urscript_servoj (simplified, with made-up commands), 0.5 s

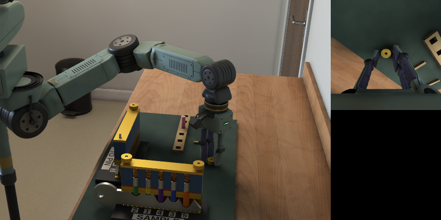R joints -39 109 86 89 71 94 93, 764 -66 39, 0 0 -100, -60 80 0, 35. Torso joints 570. Base. Camera 616 -1220 744, 1 90 -44, 100 0 2
servoj([-0.6882, 1.9032, 1.5040, 1.5468, 1.2391, 1.6450, 1.6200])
rq_move(181)
set_torso([0.570])
set_base([0.000, 0.000, 0.0000])

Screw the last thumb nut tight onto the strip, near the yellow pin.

servoj([-0.6902, 1.8967, 1.5090, 1.5538, 1.2451, 1.6368, 1.6178])
rq_move(213)
set_base([0.000, 0.000, 0.0001])
